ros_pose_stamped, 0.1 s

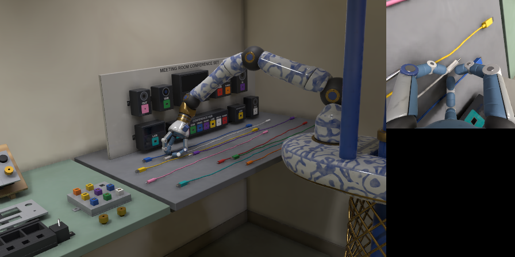R 611 334 16, -2 59 -81, 85 44 29, 18, tips 0 -18 133, 15 9 133, -15 9 133. Base. Camera -556 1262 526, 71 -65 -26, -69 -73 -5
pose: {position: {x: 0.6107, y: 0.3336, z: 0.0157}, orientation: {x: -0.459, y: -0.833, z: -0.265, w: 0.160}}
gripper: {position: 0.0184}
thumb: {thumb_x: 0.0000, thumb_y: -0.0175, thumb_z: 0.1327}
index: {index_x: 0.0146, index_y: 0.0086, index_z: 0.1327}
middle: {middle_x: -0.0148, middle_y: 0.0087, middle_z: 0.1327}
base: {forward: 0.0000, left: 0.0000, turn_left: 0.000}

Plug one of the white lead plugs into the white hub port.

pose: {position: {x: 0.6111, y: 0.3346, z: 0.0104}, orientation: {x: -0.459, y: -0.833, z: -0.265, w: 0.159}}
gripper: {position: 0.0190}
thumb: {thumb_x: 0.0000, thumb_y: -0.0179, thumb_z: 0.1331}
index: {index_x: 0.0148, index_y: 0.0088, index_z: 0.1328}
middle: {middle_x: -0.0150, middle_y: 0.0089, middle_z: 0.1328}
base: {forward: 0.0001, left: -0.0001, turn_left: 0.000}
